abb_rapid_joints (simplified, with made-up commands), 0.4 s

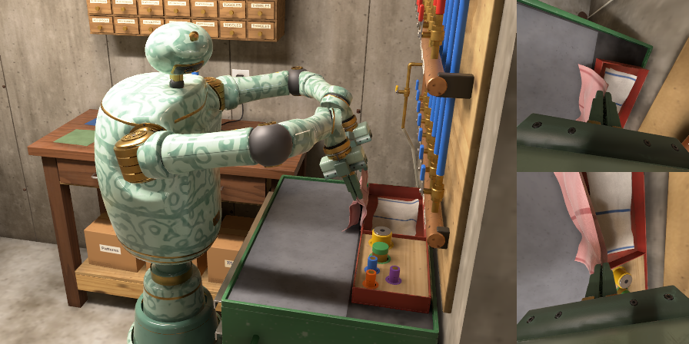R joints 109 10 -102 91 106 -91 20, 535 5 117, 42 -1 -91, 91 0 42, 2. L joints 98 45 -88 109 -140 99 -55, 537 193 116, 41 -1 -91, 91 0 41, 3. Torso joints 362. Base. Camera 588 -1311 771, -21 89 -41, 97 23 -1
T_ROB_R: MoveAbsJ [109.3,10.0,-102.1,90.6,105.7,-91.5,20.4], v10, fine, tool0;
T_ROB_R: g_MoveTo 2.2;
T_ROB_L: MoveAbsJ [97.8,44.6,-87.9,108.6,-139.5,98.6,-55.4], v10, fine, tool0;
T_ROB_L: g_MoveTo 2.7;
Set_torso [361.5];
Set_base [0.0,0.0,0.0];

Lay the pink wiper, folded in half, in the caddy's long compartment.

T_ROB_R: MoveAbsJ [100.8,6.0,-101.6,73.4,94.4,-84.1,7.7], v300, fine, tool0;
T_ROB_R: g_MoveTo 0.0;
T_ROB_L: MoveAbsJ [92.1,37.1,-88.0,91.1,-141.6,87.5,-58.6], v300, fine, tool0;
T_ROB_L: g_MoveTo 5.6;
Set_base [0.0,0.1,0.0];
